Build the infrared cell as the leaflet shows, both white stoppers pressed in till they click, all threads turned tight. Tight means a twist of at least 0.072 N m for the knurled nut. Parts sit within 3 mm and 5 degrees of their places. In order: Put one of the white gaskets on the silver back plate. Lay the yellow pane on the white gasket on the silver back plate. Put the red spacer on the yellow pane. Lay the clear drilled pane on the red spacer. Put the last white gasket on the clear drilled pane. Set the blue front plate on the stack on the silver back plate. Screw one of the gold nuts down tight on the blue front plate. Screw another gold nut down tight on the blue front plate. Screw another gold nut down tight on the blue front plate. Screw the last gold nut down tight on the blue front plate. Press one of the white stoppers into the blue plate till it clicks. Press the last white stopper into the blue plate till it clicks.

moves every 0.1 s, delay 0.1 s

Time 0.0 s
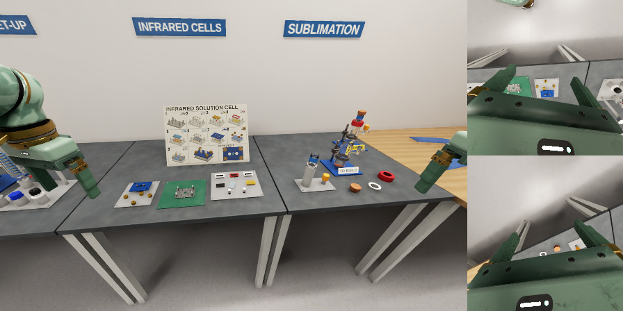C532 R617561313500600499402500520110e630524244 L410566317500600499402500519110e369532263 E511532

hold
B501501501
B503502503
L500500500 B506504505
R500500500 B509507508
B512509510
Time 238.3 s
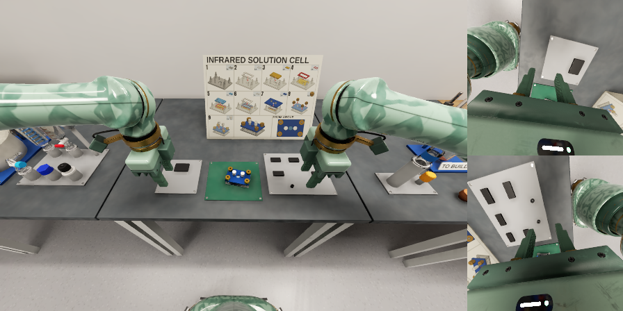C549 R550590311500600500499500400041e617542283 L455590312500600500500500600040e389527286 E501549

hold
hold
hold
hold
hold
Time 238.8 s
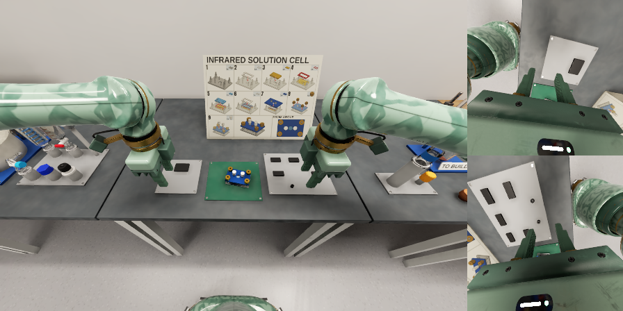C549 R550590311500600500499500400041e617542283 L455590312500600500500500600040e389527286 E501549

hold
hold
hold
hold
hold
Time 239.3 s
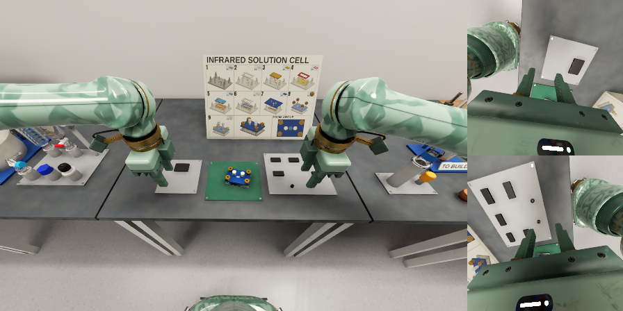C549 R550590311500600500499500400041e617542283 L455590312500600500500500600040e389527286 E501549

done
